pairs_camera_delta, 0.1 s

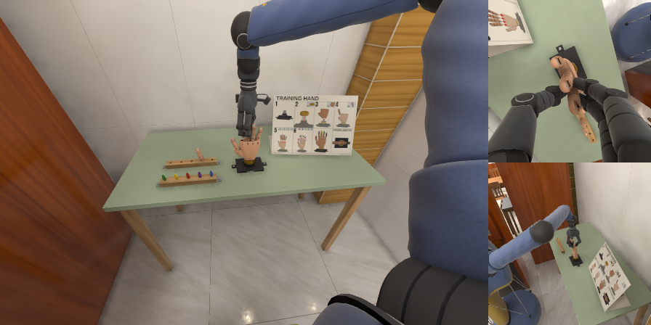R 16 -132 747, 0 78 62, -36 58 -73, 5, tips 0 -13 176, 15 13 177, -15 16 178. Base. Head -18 39. Camera 562, 0 -77 -64

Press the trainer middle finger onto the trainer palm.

position x=+0 y=+5 z=+3 rotation rx=+0.1 ry=+0.0 rz=+0.0 grip=-5 thumb thumb_x=+0 thumb_y=+20 thumb_z=-9 index index_x=+0 index_y=-13 index_z=-5 middle middle_x=+0 middle_y=-21 middle_z=-9 | head pan=+0.1 tilt=+0.0
